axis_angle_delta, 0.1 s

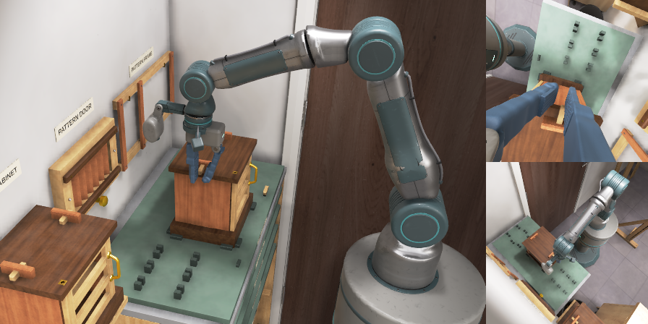R 495 249 247, 2 1 -100, 91 42 2, 17. Base. Camera -259 1067 967, 51 -68 -52, -78 -62 5

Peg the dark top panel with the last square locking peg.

position: -0.3 -0.3 0.3; rotation: -0.26 0.86 -0.44 1.8
base: 0.0 0.0 0.0
